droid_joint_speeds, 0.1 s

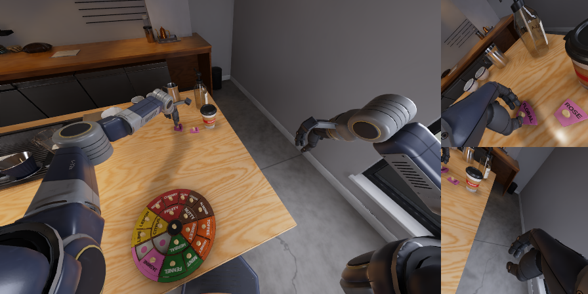R joints 70 79 -66 119 66 -88 40, 450 -267 1151, 0 0 -100, 100 2 0, 15, tips 15 32 124, 24 62 126, 6 61 125, -10 40 66, -21 39 59. L joints 24 82 -95 38 66 -50 40, 742 269 1000, 0 0 -100, -97 -26 0, 21, tips 15 -29 124, 24 -64 125, 6 -65 126, -10 -40 66, -21 -39 59. Torso joints 674. Base. Camera 112 2 1532, 65 2 -76, 3 -100 0

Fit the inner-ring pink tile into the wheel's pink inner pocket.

[0.00, 0.00, 0.00, 0.00, 0.00, 0.00, 0.00, 0.85, 0.000, 0.000, 0.000, 0.000, 0.000, 0.000, 0.000, 0.000, 0.000, 0.000, 0.000, 0.000, 0.000, 0.000, 0.000, -0.03, -0.09, 0.01, -0.09, -0.04, 0.08, -0.02, 0.78, 0.000, 0.000, 0.000, 0.000, 0.000, 0.000, 0.000, 0.000, 0.000, 0.000, 0.000, 0.000, 0.000, 0.000, 0.000, 0.000, 0.000, 0.000, 0.00]
